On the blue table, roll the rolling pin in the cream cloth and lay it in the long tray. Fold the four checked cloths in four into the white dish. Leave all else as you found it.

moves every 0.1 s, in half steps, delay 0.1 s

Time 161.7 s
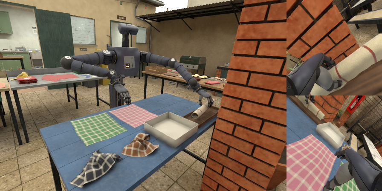C518 R468597505506600496578493438096t515488623i521606624m504607625r488607622l472604602e368531511 L633608520517597483433524571043t517487625i521429626m503429626r488430621l472435609e574534611

L503520499
L499524502
L497520501
L494520504
L489516511502500501500
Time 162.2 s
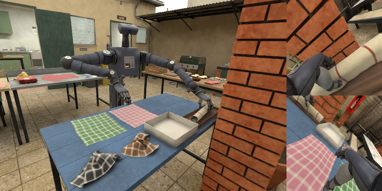C518 R468597505506600496578493438096t515488623i521606624m504607625r488607622l472604602e368531511 L632614521517597482433524570043t517487625i521429626m503429626r488430621l472435609e572539610

L485514515
L485510520501500503500
L483508519503500503500
L485504515
L488502512t500467493
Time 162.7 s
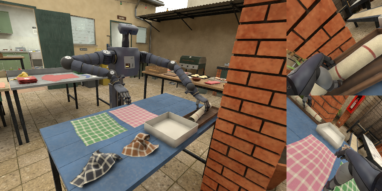C518 R468597506506600496578493438096t515488623i521606624m504607625r488607622l472604602e368531511 L629618525515598484433522571043t517487625i521429626m503429626r488430621l472435609e575538614

L492500508
L494498504502500501500
Li499518495
Lr500502500
L499498502
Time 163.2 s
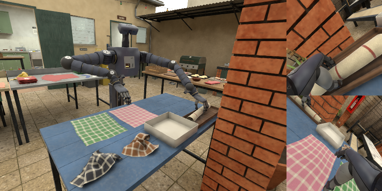C518 R468597505506600496578493438096t515488623i521606624m504607625r488607622l472604602e368531511 L627618526515598485433521571043t517487625i521429626m503429626r488430621l472436609e576538616

hold
Lt501466492r500503499
hold
L499498502
L499502502
L500504500
L498504499
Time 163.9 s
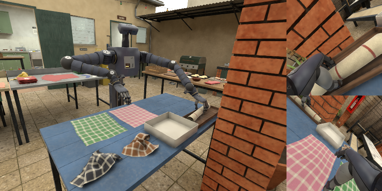C518 R468597506506600496578493438096t515488623i521606624m504607625r488607622l472604602e368531511 L628619526515598485433521571043t517487625i521429626m503429626r487431621l472436609e576539616

L498506499
L500508500
L500498500
hold
hold
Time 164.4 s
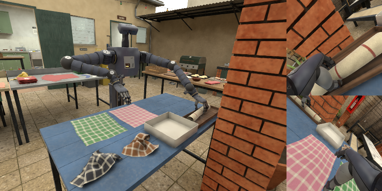C518 R468596506506600496578493438096t515488623i521606624m504607625r488607622l472604602e368531511 L627619526515598485433521571043t517487625i521429626m503430626r487431621l472436609e576539615

hold
hold
hold
hold
Li499519495
hold
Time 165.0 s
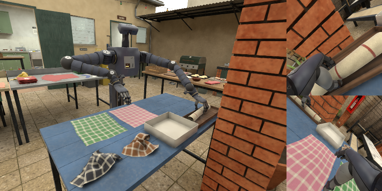C518 R468597506506600496578493438096t515488623i521606624m504607625r488607622l472604602e368531511 L628619526515598485433521571043t517487625i521429626m503430626r487431621l472436609e576539615

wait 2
L500500500t500467493i500517495m501510497r500502500
Lt500477496i500509497m501504498r500498500l500495501
Lt499490499i500498499m501497499r500493500l500488501
Lt498497499i500494499m500493499r500492500l500487500
Li500494499m500494499r500494500l500490499
hold
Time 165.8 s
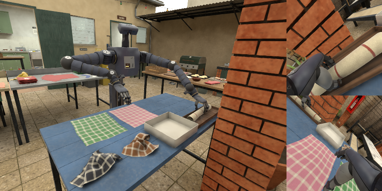C518 R468597506506600496578493438096t515488623i521606624m504607625r488607622l472604602e368531511 L628619526515598485433521571046t515484624i521423625m504423625r487423621l472422609e576539615

Lt499500500m500499500
Li500501500
L500500500499500502500
hold
L500500500
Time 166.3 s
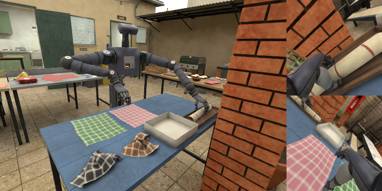C518 R468597506506600496578493438096t515488623i521606624m504607625r488607622l472604602e368531511 L628619526514598485433521571047t515484624i521422625m504422625r487422621l472420609e576539615

hold
L501500498
hold
hold
L500500500
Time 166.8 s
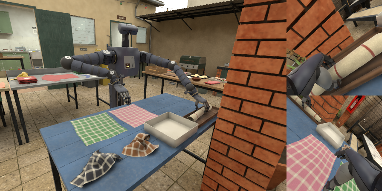C518 R468597506506600496578493438096t515488623i521606624m504607625r488607622l472604602e368531511 L628619526514598485433521571047t515484624i521422625m504422625r487422621l472420609e575539615

hold
hold
Lt500504500i500496500m500497500r500496500l500497500
L500496500
L500492500l500497500
L500490500
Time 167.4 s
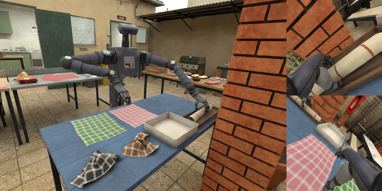C518 R468597506506600496578493438096t515488623i521606624m504607625r488607622l472604602e368531511 L628618526514598485433521571054t514488624i521418625m504419625r487418621l472417609e575539615

L500486500
L501482503
L499482502
L497484501
L499484502
